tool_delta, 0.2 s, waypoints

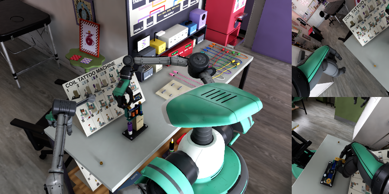R -89 864 944, 29 93 -22, -69 5 -72, 2, tips 17 34 107, 19 57 108, 7 45 65, -10 42 58, -22 41 52. L -308 751 695, 0 100 -1, 61 -1 -79, 17, tips 15 -25 124, 15 -69 126, 7 -44 74, -10 -40 66, -21 -39 59. Base. Camera 1950, 0 65 76, 100 0 0

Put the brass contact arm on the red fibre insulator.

R500500500500500500503t500497500i500502500m500500500r500500500l500500500 L500500500500500500501t500499500i500500500m500500500r500500500l500500500 B500500500
